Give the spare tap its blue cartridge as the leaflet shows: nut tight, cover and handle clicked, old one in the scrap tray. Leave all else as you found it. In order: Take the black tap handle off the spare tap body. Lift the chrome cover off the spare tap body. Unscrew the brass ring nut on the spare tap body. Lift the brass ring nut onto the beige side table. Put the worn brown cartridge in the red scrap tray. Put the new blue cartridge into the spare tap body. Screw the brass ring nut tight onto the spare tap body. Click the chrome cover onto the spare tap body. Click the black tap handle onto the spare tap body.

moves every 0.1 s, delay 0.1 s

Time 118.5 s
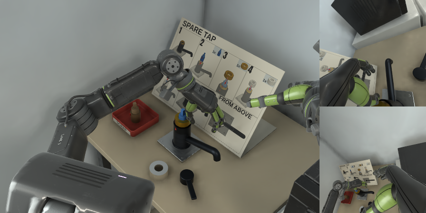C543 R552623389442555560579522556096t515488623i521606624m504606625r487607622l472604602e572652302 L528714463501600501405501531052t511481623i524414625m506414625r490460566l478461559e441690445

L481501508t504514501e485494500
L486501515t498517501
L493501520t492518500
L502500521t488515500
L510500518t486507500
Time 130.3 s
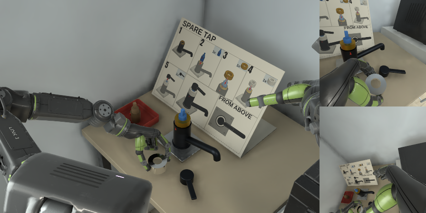C543 R552623390442555560579522556096t515488623i521606624m504606625r487607622l472604602e572652302 L496730442536575445416500445050t515489625i523425625m506425625r490458556l478459551e395664429

L508467513500485500500
L510460517501482500500
L512458520501480500500e511457493
L513458521500480500500e521445492
L516461522500480500500e533439490
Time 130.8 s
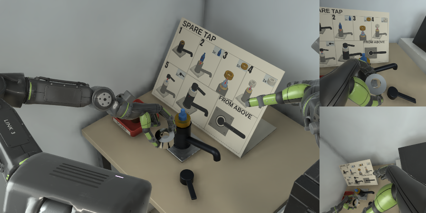C543 R552623390442555560579522557096t515488623i521606624m504606625r487607622l472604602e572652302 L502711452551576459437501422050t515489625i523425625m506425625r490458556l478459551e396650426

L518464525500479500500
L520476528500480500500
L520488529501482500500
L516500524501487500500
L511509516500492499500
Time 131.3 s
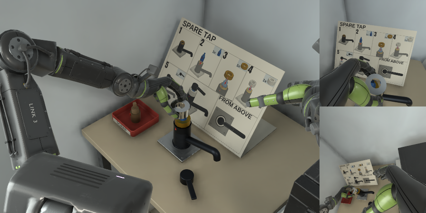C543 R552623390442555560579522556096t515488623i521606624m504606625r487607622l472604602e572652302 L513699467562576480468501405050t515489625i523425625m506425625r490458556l478459551e421621421

L504514508500495499500
L500515502
L499513499
L499510498
L500505498e506501502
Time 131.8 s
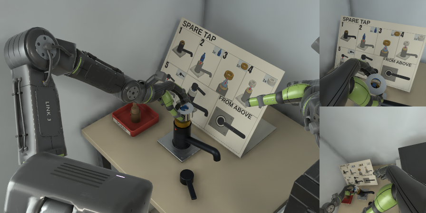C543 R552623390442555560579522556096t515488623i521606624m504606625r487607622l472604602e572652302 L516706471564575483474500403050t515489625i523425625m506425625r490458556l478459551e432621424

L500502498
hold
hold
L498502499
L498506500
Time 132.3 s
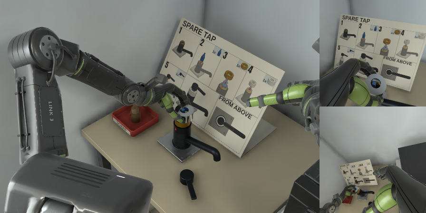C543 R552623390442555560579522556096t515488623i521606624m504606625r487607622l472604602e572652302 L516708471563576483474501403050t515489625i523425625m506425625r490458556l478459551e433621424

L498507500
L498504500
L499502499500500500500
hold
Lt500484498i500507499m499507499l500499500
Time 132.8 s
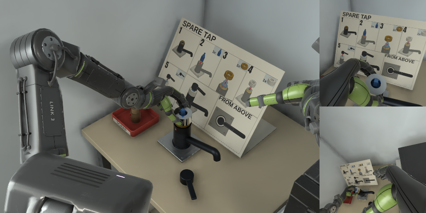C543 R552623390442555560579522556096t515488623i521606624m504606625r487607622l472604602e572652302 L515711471563576483474500403050t515489625i523425625m506425625r490458556l478459551e434623426

hold
hold
L499501499
L499504499
L500506499
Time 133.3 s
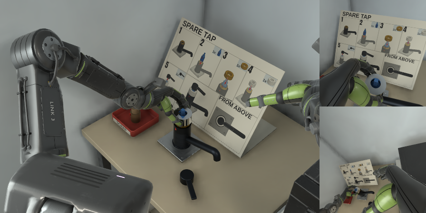C543 R552623390442555560579522556096t515488623i521606624m504606625r487607622l472604602e572652302 L515712472563576483474500403050t515489624i524425625m506424626r490457556l478458551e434623426

L500506499
hold
hold
L500500499t502479497i499510498m500509497
L500501499t503464492i498517496m500516495r500500501l501501501
L500502499t505452485i497523494m500522492
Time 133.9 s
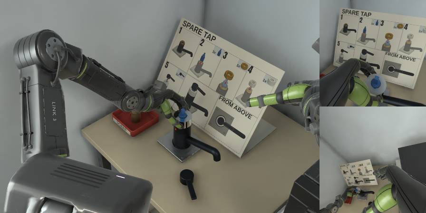C543 R552623390442555560579522556096t515488623i521606624m504606625r487607622l472604602e572652302 L515714472563575483474500403050t515489624i524425625m506425625r490457556l478458551e435625428

L500502499r500499500
L500503499t504451484i498524493m499523492l500499499
L500504499
L500508499r500500499
L500511499
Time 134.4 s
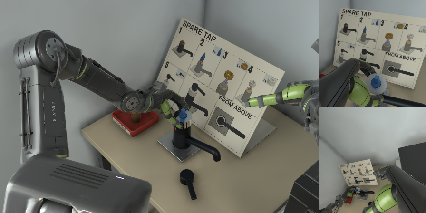C543 R552623390442555560579522557096t515488623i521606624m504606625r487607622l472604602e572652302 L515715472564575483474501403048t516488625i524426625m506426625r490457557l478458551e435625428

L500515498
L500518498
L501519499
L501519499498500502500
L501512498
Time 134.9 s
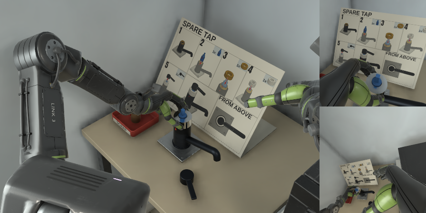C543 R551623389442555560579522557096t515488623i521606624m504606625r487607622l472604602e572652302 L514716472565574484474502403048t519489625i526426625m506427624r490457556l478458551e435627430

L501505498
L501499498
L501495498
L501493498
L501492498
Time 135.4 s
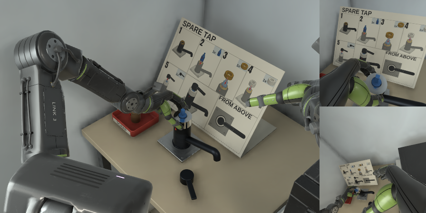C543 R552623390442555560579523556096t515488623i521606624m504606625r487607622l472604602e572652302 L515716472564575483474500403048t517489625i525426625m505427624r490457556l478458551e435626428

L501492498t505451484m500522492
hold
hold
Lt503473496i498512498m501512497
Lt501500500i500501500m500501500
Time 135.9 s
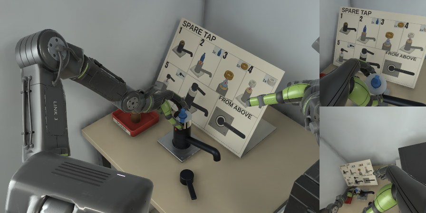C543 R552623390442555560579522556096t515488623i521606624m504606625r487607622l472604602e572652302 L515715472563576483474500403048t515489625i525426625m505426625r490457556l478458551e435624427

Lt500502500i500498500m500498500
Lt501503500i501496500m500496500
L498500498t502507499i500489500m500490500r500501502l500501501
L498500499t501509499i500485500m501483499r500500504l501503503
L496489500500502501500t500504500i499490500m501489500r500501504l500501504
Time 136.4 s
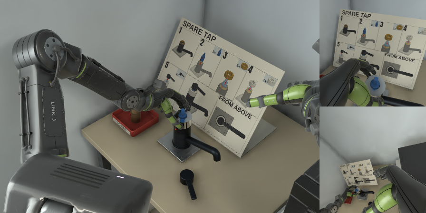C543 R552623390442555560579522556096t515488623i521606624m504606625r487607622l472604602e572652302 L515713471564575483474500403063t515496624i525418625m505418625r490458557l478459551e434624427

L493476500500505500500t500494500i499504500m501503500r500502508l501501508
L487467496500510500500t500493500i499505500m501505500
L481464490500514500500t500494500i500505500m501505500
L482471476500513500500t500494500i500502500m500503500
L487484463500511500500t501488500i500505500m500505500r500500499l500500499
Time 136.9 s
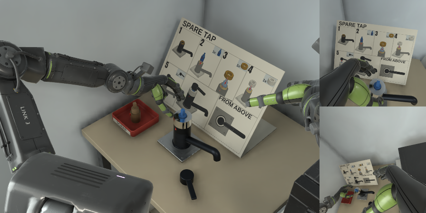C543 R552623390442555560579522557096t515488623i521606624m504606625r487607622l472604602e572652302 L508699469560575473459501409061t515492624i524417625m506416625r490460566l479461560e412631425

L496505460500511500500t500496500i500502500m500502500r499500500l500501500
L503525463499511500500t500487499i500507499m500507499r500500499l500500499
L506538469499510500500t499503500i500499500m500499500r500500501l500500501
L507541475500509500500l501500500
L508541477500509499500l501500500
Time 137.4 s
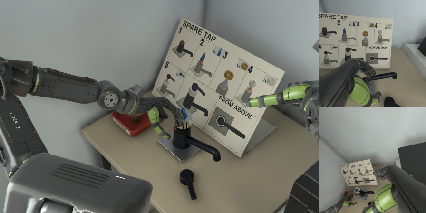C543 R552623390442555560579522556096t515488623i521606624m504606625r487607622l472604602e572652302 L507709450554575462442500419047t515483624i524421625m506421625r490460566l479461560e403638425

L509538479500508499500m500499500
L508532484500506500500
L506525488500504500500
L504516491500503500500
L502510494500502500500
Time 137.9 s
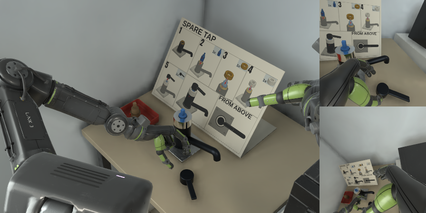C543 R552623390442555560579522556096t515488623i521606624m504606625r487607622l472604602e572652302 L511727441549575455432501426054t514488624i524419625m506418625r490460566l479461560e410649434

hold
hold
hold
hold
L503506496
L506512493e516500507
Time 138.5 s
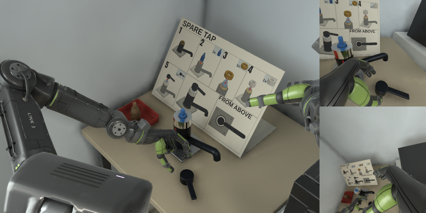C543 R552623390442555560579522556096t515488623i521606624m504606625r487607622l472604602e572652302 L512729440549575455431501427054t514488624i524419625m506418625r490460566l479461560e411651435

L508515491
L508514491
L507513492
L506510494
L503506496
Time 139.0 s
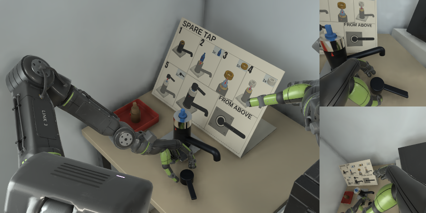C543 R552623390442555560579523556096t515488623i521606624m504606625r487607622l472604602e572652302 L515737437549575454431500427054t514488624i524419625m506418625r490460566l479461560e421650439

L501502497t501494500i500505500m500505500
hold
L501500498i500505500m500505500
Lt500496500i500505500m500505500
Lt500497500i500505500m500505500
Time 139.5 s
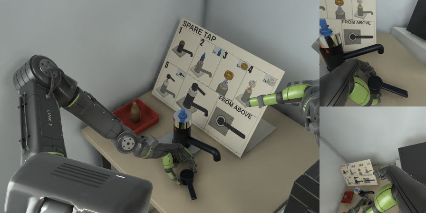C543 R552623390442555560579522556096t515488623i521606624m504606625r487607622l472604602e572652302 L517739435549575455431501427045t515483624i524423625m506423625r490460566l479461560e425651440

Lt500497500i500505500m500505500
Lt500501500i500501500m500505500
Lt500498500i500501500m500501500
Lt500492499i500504499m500502499r500500499l500500499
L499500498t501486498i499506499m500504499r500500497l500500497
Lt501485497i499507498m499506498
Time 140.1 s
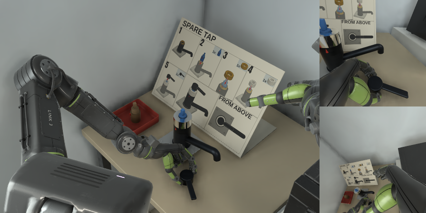C543 R552623390442555560579522556096t515488623i521606624m504606625r487607622l472604602e572652302 L517740435549575455431501427037t515480624i524428625m507428625r490460565l479461559e425651440

Lt501485497i499508498m499507498r500500497l501500497
L500498499i499509498r500500497
L499493499l500500498
L499486499r500500497l500500498
L501481499t501490498i499506499m500505499l500500498
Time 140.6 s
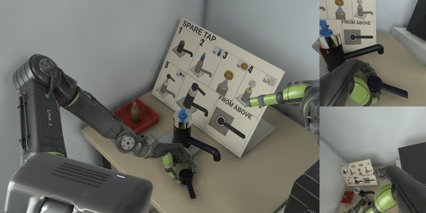C543 R552623390442555560579523556096t515488623i521606624m504606625r487607622l472604602e572652302 L517739435549575455431500427036t515479624i524428625m506428625r490460561l479461555e424650440

L501482498r500499497l500499498
L500486498500501500500t501489498i499507499l500499498
L500490499t501487498m500506499
L500494499t501485497i499508498m500507498r499499498l500499499
Ll500499499
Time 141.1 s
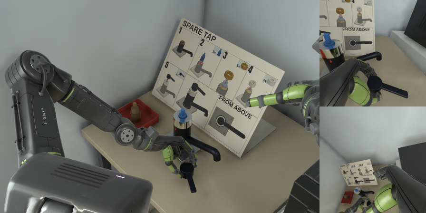C543 R552623390442555560579522556096t515488623i521606624m504606625r487607622l472604602e572652302 L517731435548575454431501428036t515479624i523428625m506429625r490459558l479460552e422646437

hold
Li500508499r500498499l500499499
hold
L499491503500498500500
L498477510500494500500
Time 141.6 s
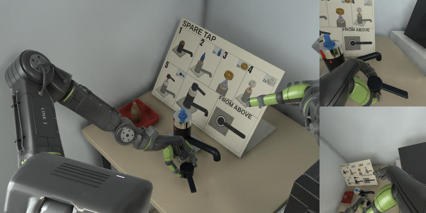C543 R552623390442555560579522556096t515488623i521606624m504606625r487607622l472604602e572652302 L517731435549575454431500427036t515479624i524429626m506429625r490457556l478458551e422645437

L498464516501490500500
L498456521501487500500
L498454524501486500500
L497454527501486501500
L497458531500486501500
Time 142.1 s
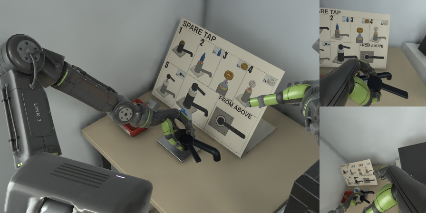C543 R552623390442555560579522557096t515488623i521606624m504606625r487607622l472604602e572652302 L516710447557575467449501414036t515479624i524429626m506429625r490457556l478458551e422628427

L497464535500485500500
L497475536501486500500
L497488534501489501500
L498499526501493501500
L499504516501496500500
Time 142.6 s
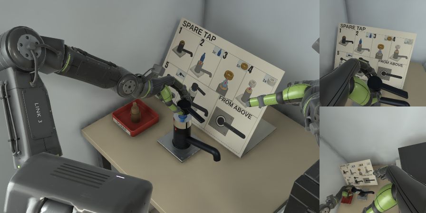C543 R552623390442555560579522556096t515488623i521606624m504606625r487607622l472604602e572652302 L515697466563576481470501405036t515479624i524429626m506429625r490457556l478458551e426617419

L499504508500497500500
L499501502
Lt502485497
hold
hold
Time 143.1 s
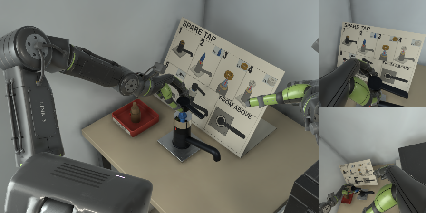C543 R552623390442555560579522556096t515488623i521606624m504606625r487607622l472604602e572652302 L515699471563576484474501403036t515479624i524429626m506429625r490457556l478458551e429618420

L499502498500500499500
L499505498500499498500
L500505499
L500503499
L500504498
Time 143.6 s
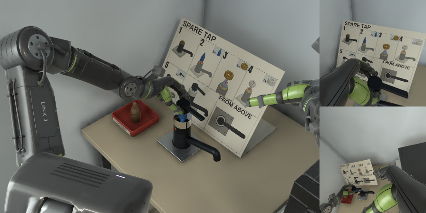C543 R552623390442555560579522556096t515488623i521606624m504606625r487607622l472604602e572652302 L515701471565575484475501403036t515479624i524429626m506429625r490457556l478458551e430619421

L499506498
L499506499
L500506499
hold
hold
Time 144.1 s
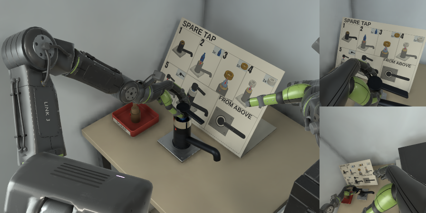C543 R552623390442555560579522556096t515488623i521606624m504606625r487607622l472604602e572652302 L515705471565575484475501403036t515480624i524429626m506429625r490457556l478458551e431620423

L500501498t503481496i498510498m500508498r500500501
Lt504467489i497517495m499515495r500501501l501501501
L499502499500500500500t505456481i497523492m499521492
L500503499t505456481i497524492
L499503499t505455481i497524492m499521492r500499499
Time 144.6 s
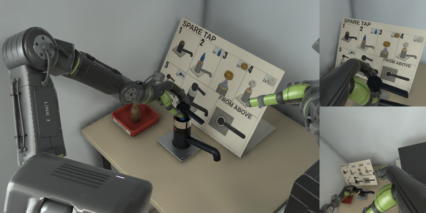C543 R552623390442555560579522556096t515488623i521606624m504606625r487607622l472604602e572652302 L515705471565575485475502403034t516478624i524430625m506430625r490458557l478459551e431620423

L499505499l500499499
L499508499
L499512499
L499516499
L499519499
